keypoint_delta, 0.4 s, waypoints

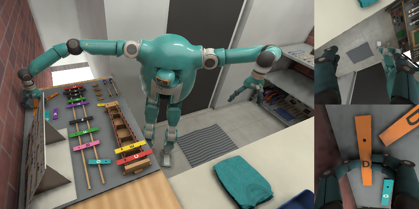R -687 812 855, -7 100 -5, 90 8 42, 19, tips 0 -20 130, 12 16 130, -12 16 130. L 493 566 729, 0 100 0, -100 0 9, 126, tips 0 75 145, 12 -74 147, -12 -74 147. Base. Camera 1646, 5 65 76, 100 -8 0

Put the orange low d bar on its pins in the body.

R500497500514501506486498494t500510495i500494498m500494498 L500500500500500500500500500 B500500500
